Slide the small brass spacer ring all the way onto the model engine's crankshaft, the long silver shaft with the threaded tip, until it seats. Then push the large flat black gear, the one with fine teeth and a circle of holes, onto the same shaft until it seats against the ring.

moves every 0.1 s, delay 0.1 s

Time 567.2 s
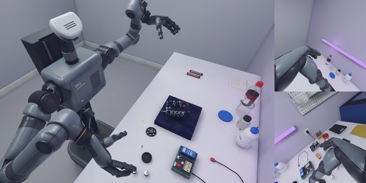C545 R489630310579551533522526406096t517487622i529606624m506607625r482607621e380658302 L541594453552557437420506440096t517513622i529394624m506393625r482393621e490637527

hold
R500498500 L500498500
R500492500e500492500 L500492500e500492500
R500485500e500485500 L500485500e500485500
R499478500e500479500 L499479500e500479500
R499474500e501476499 L499475500e500475500
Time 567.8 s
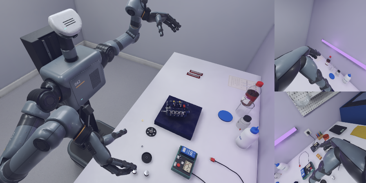C545 R489624311579552533522526406096t517487622i529606624m506607625r482607621e380652302 L541588453552557437420506440096t517513622i529394624m506393625r482393621e490631527

R500474500e501475499 L500474500e500475500
R501477500e501477499 L500476500e500476500
R500479500e500479500 L500479500e500479500
R500479500e500479500 L500479500e500479500
R500480500e499480500 L500480500e500480500
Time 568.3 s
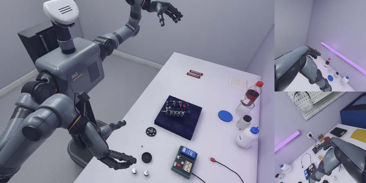C545 R489610310579552533522526406096t517487622i529606624m506607625r482607621e380639301 L541574453552557437420506440096t517513622i529394624m506393625r482393621e490618527

R500481500e500481500 L500481500e500481500
R500481500e500482500 L500481500e500482500
R500482500e500482501 L500481500e500482500
R500484500e498482502 L500484500e500484500
R500489500e497487502 L500489500e499489500
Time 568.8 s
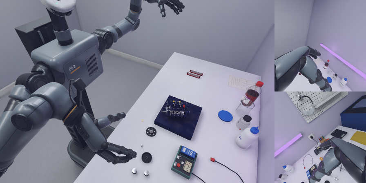C545 R489601310579552533522526406096t517487622i529606624m506607625r482607621e380629302 L541565453552557437420506440096t517513622i529394624m506393625r482393621e490608527

hold
hold
hold
R500499500
hold
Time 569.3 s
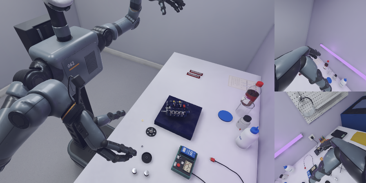C545 R489601310579552533522526406096t517487622i529606624m506607625r482607621e380628302 L541564453552557437420506440096t517513622i529394624m506393625r482393621e490607527

Li500499500
Lt500505498i501494497m500497498r500499500
Lt500513494i501487493m500490494r499494497
Lt500519489i502481488m500486491r499490494
Lt500519487i502480485m500480485r498481487
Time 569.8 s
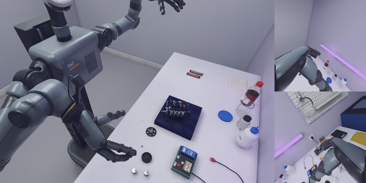C545 R489600310579552533522526406096t517487622i529606624m506607625r482607621e380628302 L541564453552557437420506440096t517523617i530384619m506385619r481388618e490607527

Lr498486489
Li501492492m500490492
Lr499493494
hold
Rt501501500i500501500
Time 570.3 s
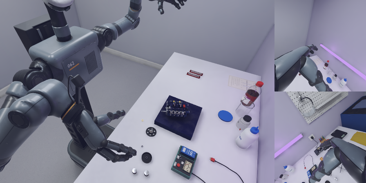C545 R489600310579552533522526406096t517487622i529606624m506607625r482607621e380628302 L541564453552557437420506440096t517529614i532370606m506369608r480371605e490607527

Rt524515503i501507497m500505499r500501500
Rt552544495i502522488m500516496r499510496 Lt500503497
Rt559573476i504531479m500532489r498521491 Lt500502498
Rt532590457i503530477m500534484r497525486
Rt493579456i502516485m500528482r497525482
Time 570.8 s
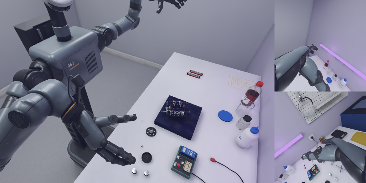C545 R489600310579552533522526406065t582554603i532633607m506637615r480626613e380628302 L541564453552557437420506440096t517537606i532370606m506369608r480369604e490607527

Rm500514489
Rt486517491i500503496m500505495r499506495
Rt495499503i499491508m500488509r500497503
Rt495484511i496461524m500448521r503466519
Rt485471513i492427524m500407499r507420508
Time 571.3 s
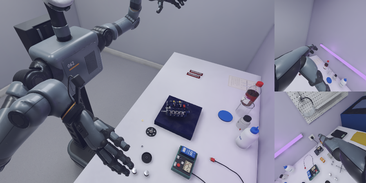C545 R489600310579552533522526406017t562596580i531626613m506634616r479632608e380628302 L541564453552557437420506440096t517537606i532370606m506369608r480369604e490607527

Rt473459506i493426512m500412466r508408469
Rt468459497m500445451r505436449
Rr501477457
Ri499492498r500497483
Rt492495495r500499495
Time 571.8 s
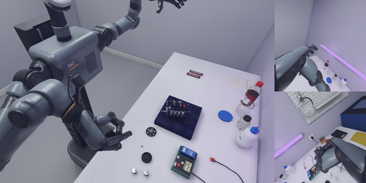C545 R489600311579551533522526406000t527547584i524552625m506544576r487540569e380628302 L541564453552557437420506440096t517537606i532370606m506369608r480369604e490607527

R500501502m500500499 L501501499
R502504506502502501500t498498498 L503506496501502501500
R505508513504504502500i500498499 L505513492502505503500
R509514524507506503500i500498499 L510521485503509505500
R512520532509508504500i500498499 L514528480504511507500
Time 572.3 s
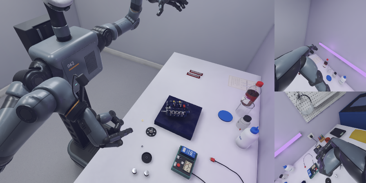C545 R492605318580551532515534407000t524544581i524548624m506544575r487540567e383626301 L543571448543562434415504448096t517537606i532370606m506369608r480369604e490608527

R514523536510510504500i500498499e529496495 L515532477504513507500
R515524537511510504500i500497499e538500498 L515533476505514507500
R515524538511510505500e543504500 L515535475505514508500
R514526539511510505500e542501502 L514537475505513508500
R513528538512510505500e536492501 L513538476505513508500
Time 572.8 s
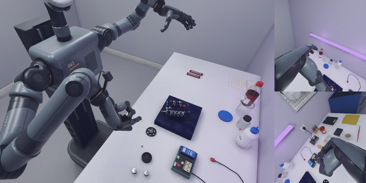C545 R499617336581552527496551414000t524544581i523545623m506544575r487540567e402626300 L550589436519572433405496468096t517537606i532370606m506369608r480369604e490609526

R512528536512510505500i500501500e532490501 L512538476504514508500
R512529535511511505500e535490504 L512539476504514507500
R513530536511510505500i500500501e534489505 L511540476504514507500
R513532535512510505500i500499500e534497510 L510544477505514508500
R512533534512510505500e532503513 L510545477505513508500
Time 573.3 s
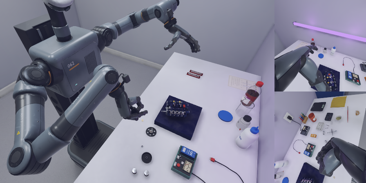C545 R507636357581554522473568432000t524544581i523546623m506544575r487540567e420621302 L555614423488580441402481494096t517537606i532370606m506369608r480369604e494604523

R511535534512510505500i500499500e530508516 L509546477504513507500
R510536532511510504500i500501501 L508546478504513507500
R510539533511510504500 L507549478505514508500
R511539532512510505500 L506550477505514507500
R511539531512510505500 L505552477505513507500
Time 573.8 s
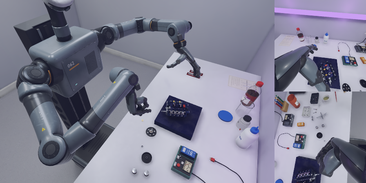C545 R513654373581556518458577452000t524544581i523547624m506544575r487540567e434630313 L558637413466581452406468514096t517537606i532370606m506369608r480369604e505613513

R509540530511510505500 L504552478505513507500
R508541530511510504500 L503550480504513507500
R508541529511510504500 L502544482504511506500
R508542528511510504500e502527526 L502532487503508504500
R508542527511510504500 L501520492502505502500
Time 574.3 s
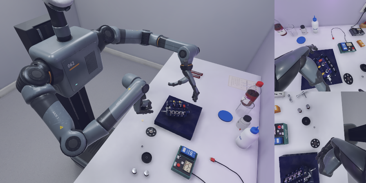C545 R518677389579559514444580478000t524544581i523547624m506544575r487540567e439644327 L560661403447579468416455531096t517537606i532370606m506369608r480369604e513625498

R507541526511509504500 L500509497
R507535523509508503500
R505525517507506502500
R503515510505503501500
R501507504
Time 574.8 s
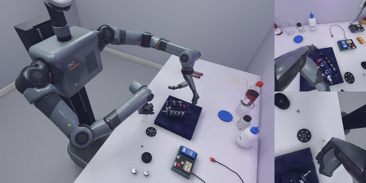C545 R521693400578562513438579498000t524544581i523547624m506544575r487540567e440652337 L560664403446579470417455532096t517537606i532370606m506369608r480369604e513626496

hold
hold
hold
R501503498500501500500 L500511497
R501508497500503501500 L499522494
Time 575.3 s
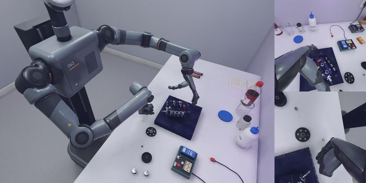C545 R521694399578561513438579499000t524544581i523547624m506544575r487540567e439652337 L560665402446579470417455532096t517537606i532370606m506369608r480369604e513627496

R502513497500505501500 L498529492
R502514497500505501500 L499530491500499500500e497516492
R502512497500504501500 L497526492
R503509497499503500500 L496520492
R503505497 L494514494
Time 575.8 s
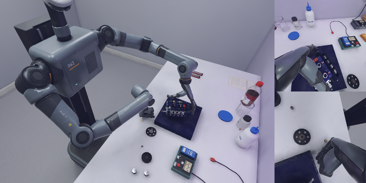C545 R523701398578563507437578503000t524544581i523547624m506544575r487540567e439654339 L559679398446578470417454531096t517537606i532370606m506369608r480369604e512633492

R504503497 L492509496
R504501497 L491504499500501500500
R504500498 L492501501500502500500
R505500497 L493499501500503500500
R506500497 L492499501500504500500
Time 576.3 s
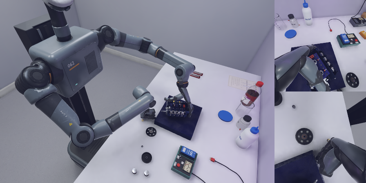C545 R525702396578563506437578503000t524544581i523547624m506544575r487540567e440653339 L555682398445579471417455533096t517537606i532370606m506369607r479368603e511634493

R506500497 L491499501500505500500
R507500496 L491499500500505500500r500502501
R509500495500500500500i500499500 L492500500500504501500i500501501
R510500495 L493500500500504501500i500502501
R510500495i500498499e507493497 L493500501500505500500
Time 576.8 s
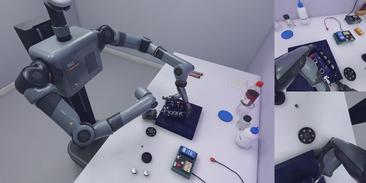C545 R528702395577564507436577503000t524544581i524550625m506544575r487540567e441652339 L551681398443579476421454540096t517537606i532369605m506367606r480370604e510634494

R509501496e507491496 L492500501500505500500i500503502m500503502
R508501496e505494498 L493500501500504500500
R507500496i500499500 L494500501500503500500i500504503m500504502
R506500497i500498499
Ri500497499 Lm500504502
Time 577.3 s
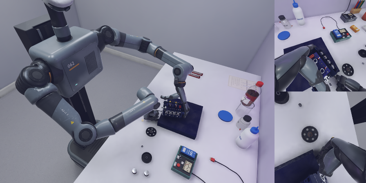C545 R530701394577563507436577503000t524544581i524551625m506544575r487540567e443650338 L549681399442579479423455544096t517537606i532370606m506368607r480370604e510635495

Ri500495498 L499499500500501500500i500503502r500499500
hold
hold
R504500498
R505500497i500494498
R506500497
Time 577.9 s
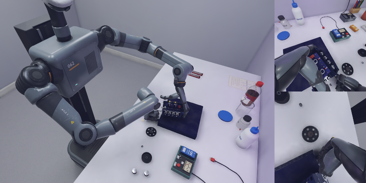C545 R530702394577564507436577503000t524544581i524550625m506544575r487540567e443650339 L549681399442579479423455545096t517537606i532370606m506369607r479369604e510634495

R506500497
R505500497i499492497 L499500499i500503503
hold
R502499497i499491496
R499496498i499490496 L501499500
R491492498 L504495501
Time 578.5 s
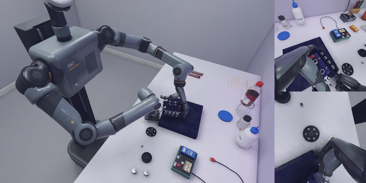C545 R530701393577563507436577503000t524544581i523547624m506544575r487540567e443650338 L549681399442579479423455545096t517537606i532370607m506370608r479369604e510634495

R484487497500499499500i499491496 L507489504i500503501
R480483493501495499500i500498499 L508477509m500500499
R481479487501491498500i500502501 L507466514i500500499m500498499
R484476480501486498500i500502501 L506461517i500497498
R486475476502483497500i500502501 L503461518
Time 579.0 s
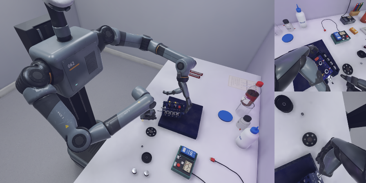C545 R522693389578561515438579498000t524544581i523545623m506544575r487540567e436648327 L553670403442579479423455545096t517537606i532373608m506370608r479369604e511628498

R487476474502481497500i500501500 L495463518
R488477473502481497500 L488466517500500501500
R490479473502481497500 L486473514
R491483473502481497500i500501500 L488482510
R492485472502481497500 L493492505
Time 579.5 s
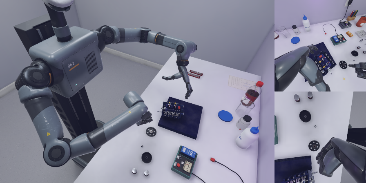C545 R515680376571556543447582480000t524543581i523547624m506544575r487540567e423641312 L548653412442579479423455545096t517537606i532371606m506369608r479369604e509620506

R493487471502481497500e477493486
R495490470502481497500 L500500500
R496494470502481497500
R498497470502481496500
R499500469502481496500
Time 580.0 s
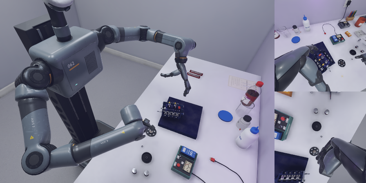C545 R511674361554550567461586467000t524543581i523547624m506544575r487540567e413637306 L547651413441578479423454545096t517537606i532371606m506369608r479369604e509620507

R500502468502481497500
R501504467502481497500
R503507467502481496500
R504510467502482496500
R505512467502482497500
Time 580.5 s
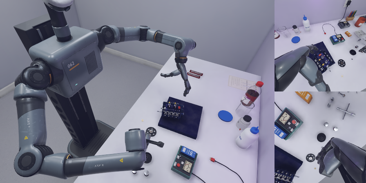C545 R511676344531545584480589460000t524543581i523547624m506544575r487540567e413635306 L547651413441578479423454545096t517537606i532371606m506369608r479369604e509620507

R505512468502482497500
R504510475501485497500
R503507482500489498500
R501503491500494499500
R500501497
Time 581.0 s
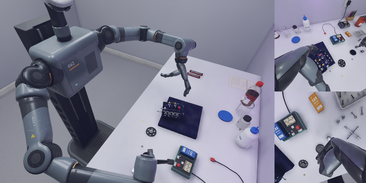C545 R512681331509542591495591459000t524543581i523547624m506544575r487540567e420634307 L547652413441578479423454545096t517537606i532371606m506369608r479369604e509620507

hold
hold
hold
Lt500498502i499503503m500507503r500502501
Lt500492508i499510510m500538507r502524510
Lt500483513i498518515m500572491r506567503
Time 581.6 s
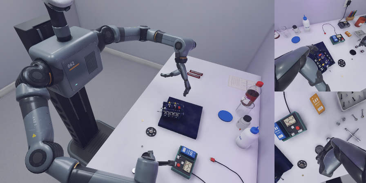C545 R512682330508542590495591459000t524543581i523547624m506544575r487540567e420634307 L547651413441578479423454545096t517535609i531373610m506380612r480374607e509620507

Lt500479513i498520513m500575468r507581477
Lt500483509i498516509m500549461r505564454
Lr502529459
hold
Lr500501494
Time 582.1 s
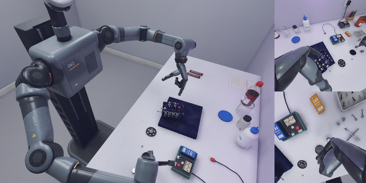C545 R512682330508542590495591458000t524543581i523547624m506544575r487540567e420634307 L547651413441578479423454545071t517513622i529394624m506456576r487460569e509620507

Lt500491502i499507502r500500498
Lt500485502i499513502
Lt500483498i499515500
Lt500487494i499511497
Lt500489488i499509492
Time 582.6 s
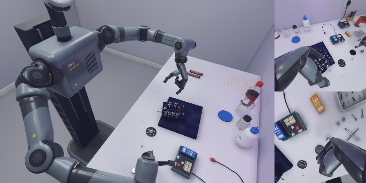C545 R512682330508542590495591458000t524543581i523547624m506544575r487540567e420634307 L547651413441578479423454545045t517495621i527411624m506456575r487460567e509620507

Lt500489486i499511485
Lt500489490i499511487
Lt500490495i499510492
Lt500490498i499510497
Lt500495499i499511499
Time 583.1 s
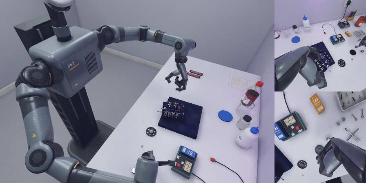C545 R512682330508542590495591458000t524543581i523547624m506544575r487540567e420634307 L547651413441578479423454545018t517477608i526429609m506456575r487460567e509620507

Li499505500
Li500504500
hold
Lt500498500
Lt500496500
Lt500499500i500502499
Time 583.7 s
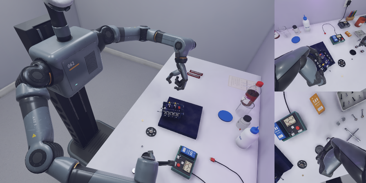C545 R512682330508542590495591458000t524543581i523547624m506544575r487540567e420634307 L547651413441578479423454545012t517474607i526435609m506456575r487460567e509620507

Lt501497499i500505498m500500498r500500498
Lt500501500i500501500m500501500r500501500
Lt500497500i500502500m500500499r500500499
Lt499499501i500497501m500500501r500500501
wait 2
L498500499499500501500
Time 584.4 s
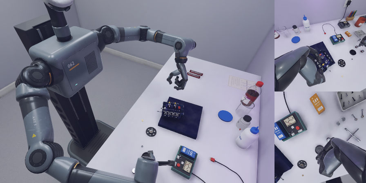C545 R512682330508542590495591458000t524543581i523547624m506544575r487540567e420634307 L547651413441578479423454545010t517472608i526435609m506456575r487460567e509620507

L492501497498501503500
L484503495498502506500e498501502
L476503494497503509500e498498503
L470503493495503513500e497498505
L463503492494503517500e497498505
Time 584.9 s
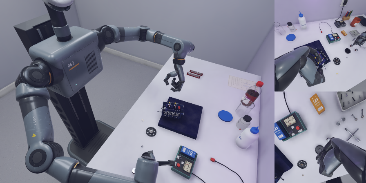C545 R512682330508542590495591458000t524543581i523547624m506544575r487540567e420634307 L539652410433571478430448549010t517472608i526435609m506456575r487460567e507620508

L459501491493503521500e496497506
L457498492492501525500e495496507
L456496493492499529500e495496507
L458493494493497532500e494497508
L463490495494494534500e493496509
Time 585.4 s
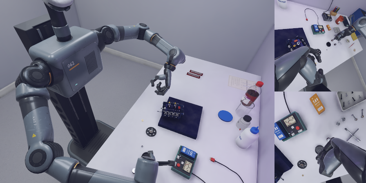C545 R512682330508542590495591458000t524543581i523547624m506544575r487540567e420634307 L515650406409531473458430559010t517472608i526435609m506456575r487460567e505618512

L470489496495491536500e493495509
L479490497497488538500e492494510
L489494499499485540500e492493510
L499498500501483539500e492491510
L506505502503481538500e492493509
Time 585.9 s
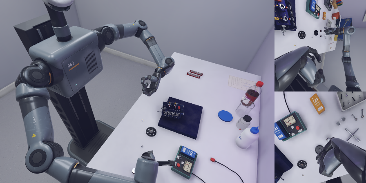C545 R512682330508542590495591459000t524543581i523547624m506544575r487540567e420634307 L504644403422462450503419558010t517472608i526435609m506456575r487460567e501614517

L511512504505480537500e492494508
L514518507506480535500e492494508
L515523510507481533500e493493507
L514527512508482530500e494493506
L512529514509483526500e494492506
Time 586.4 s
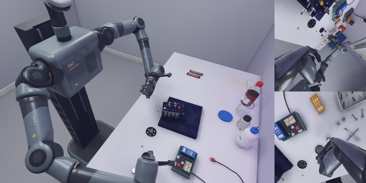C545 R512682330508542590495591459000t524543581i523547624m506544575r487540567e420634307 L513651406473437427531423556010t517472608i526435609m506456575r487460567e497611521

L510529514508485523500e495493505
L507525513507488519500
L504520511506491514500
L502514509504494509500
L501507505502497505500
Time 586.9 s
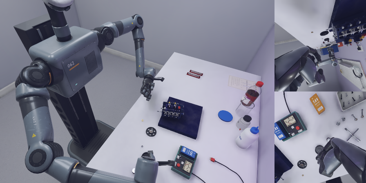C545 R512682330508542590495591458000t524543581i523547624m506544575r487540567e420634307 L518665413513445418544429555010t517472608i526435609m506456575r487460567e495609523

hold
hold
hold
L500499499500499500500
L499497496497499503500
L499494492494498506500
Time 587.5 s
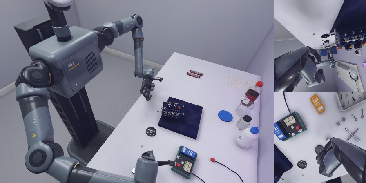C545 R512682330508542590495591458000t524543581i523547624m506544575r487540567e420634307 L519666413517446418545430555010t517472608i526435609m506456575r487460567e495610523

L500491488490497510500
L500487484486496514500
L501484481482495518500
L502482480479494522500
L505482482476492525500
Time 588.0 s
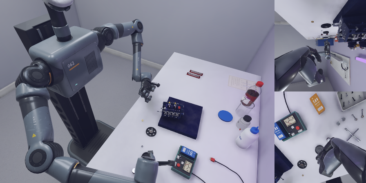C545 R512682330508542590495591458000t524543581i523547624m506544575r487540567e420634307 L519659405538434435555460573010t517472608i526435609m506456575r487460567e495622520

L508483485473491529500
L511485488471490532500
L513490492470488534500
L514496497468487536500
L513504500467486538500e479546476
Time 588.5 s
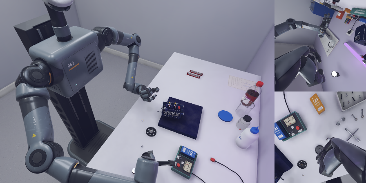C545 R512682330508542590495591458000t524543581i523547624m506544575r487540567e420634307 L527652400582447480542533585010t517472608i526435609m506456575r487460567e489646511

L510512502467485539500e475544473
L506520503468485540500e470541471
L500526504469485540500e466537470
L494530502470485539500e464533469
L487531500472485538500e464528468
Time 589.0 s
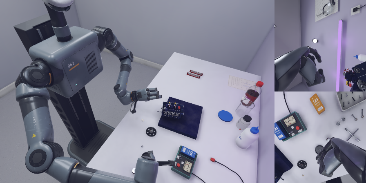C545 R512682330508542590495591458000t524543581i523547624m506544575r487540567e420634307 L531664403597517519476584549010t517472608i526435609m506456575r487460567e473667496

L481530497475485537500e464523468
L477528494477486534500e466518469
L475524492479488532500e468514470
L475519491482490528500e472510474
L476514491485491524500e476507476
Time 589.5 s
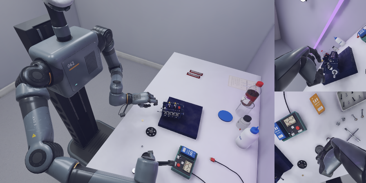C545 R512682330508542590495591459000t524543581i523547624m506544575r487540567e420634307 L518681400559579517420560502010t517472608i526435609m506456575r487460567e455676480

L478510491487492520500e479504480
L482506492490494516500e484502484
L487504494493496512500
L492502497496498507500
L497500499
